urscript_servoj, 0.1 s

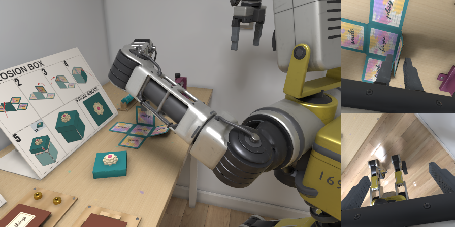R joints 158 34 -123 90 -38 103 -134, 358 -187 292, 0 0 -100, 0 -100 0, 110. L joints 114 16 -114 63 -62 88 76, 542 114 79, -2 3 -100, 57 -82 -4, 21. Torso joints 232. Base. Camera -167 557 462, 70 -55 -45, -62 -78 0
servoj([2.7580, 0.5990, -2.1470, 1.5745, -0.6630, 1.8032, -2.3462]) # right
rq_move(0) # right
servoj([1.9918, 0.2731, -1.9973, 1.1003, -1.0801, 1.5400, 1.3294]) # left
rq_move(205) # left
set_torso([0.232])
set_base([0.000, 0.000, 0.0000])

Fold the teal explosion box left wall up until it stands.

servoj([2.0000, 0.2708, -1.9962, 1.1004, -1.0808, 1.5464, 1.3321]) # left
set_base([0.000, 0.000, 0.0001])
